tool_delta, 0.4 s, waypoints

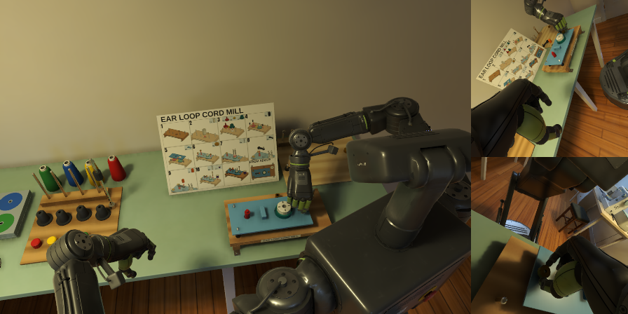R 189 908 671, 0 100 0, -2 0 -100, 12, tips 15 27 124, 15 65 126, 7 44 74, -10 40 66, -22 40 59. L -254 775 404, 1 100 -1, -61 0 -80, 25, tips 15 -19 125, 15 -74 125, 7 -44 74, -10 -41 66, -21 -39 60. Base. Camera 1770, -2 71 70, 100 3 0

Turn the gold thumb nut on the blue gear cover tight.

R501500503500500485488t501511497i502487496m500500498r500500498l501500498 L501500499500500500499t500500500i500500500m500500500r500500499l499500500 B500500500
